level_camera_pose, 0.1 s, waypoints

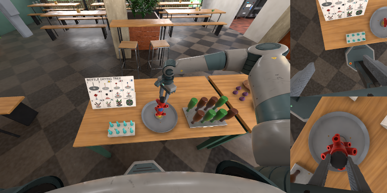R 131 554 439, 0 100 -1, -51 1 86, 40. L -385 85 289, 0 100 0, 100 0 7, 128. Base. Camera 809, 0 77 64, 100 0 0
R533638360500600499449501586040 L404521322500600500600500507128 B500500500

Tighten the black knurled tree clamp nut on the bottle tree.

R532639360500600499531501595028
